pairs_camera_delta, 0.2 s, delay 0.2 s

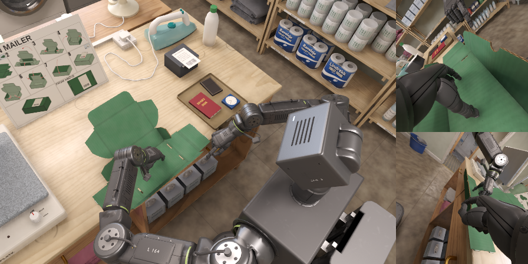R 76 78 1215, -18 58 79, -89 25 -38, 0, tips 28 66 80, 24 92 102, 5 34 54, -8 32 49, -18 32 46. L -162 128 1194, -8 55 83, -67 59 -46, 51, tips 15 5 104, 12 -81 105, 5 -37 63, -8 -33 55, -18 -33 50. Base. Camera 1945, 9 -56 -83

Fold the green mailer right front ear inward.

R: position x=-1 y=+0 z=+1 rotation rx=-0.1 ry=+0.0 rz=+0.0 thumb thumb_x=+0 thumb_y=+0 thumb_z=+0 index index_x=+0 index_y=+0 index_z=+0 middle middle_x=+0 middle_y=+0 middle_z=+0 ring ring_x=+0 ring_y=+0 ring_z=+0 little little_x=+1 little_y=+0 little_z=+0 | L: position x=+4 y=+7 z=+9 rotation rx=-0.7 ry=+1.2 rz=+1.6 grip=-17 thumb thumb_x=+0 thumb_y=-16 thumb_z=+1 index index_x=+4 index_y=+2 index_z=+1 middle middle_x=+0 middle_y=+0 middle_z=+0 little little_x=+0 little_y=+0 little_z=+0 | base forward=+0 left=+0 turn_left=+0.0
